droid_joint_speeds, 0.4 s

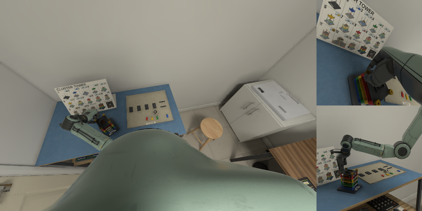R joints -51 24 81 -32 -87 61, 545 413 157, -1 1 -100, 97 -23 -1, 3, tips 19 40 148, 22 72 149, 8 54 76, -14 51 67. Torso joints 826. Base. Camera 97 -14 941, 52 -11 -85, -20 -98 0

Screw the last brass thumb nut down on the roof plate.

[-0.08, 0.36, -0.60, -0.17, -0.50, 1.14, 1.00, -0.001, -0.009, 0.004, -0.002, 0.011, 0.006, 0.000, 0.000, 0.000, 0.000, 0.000, 0.000, -0.001, 0.000, 0.000, 0.000]
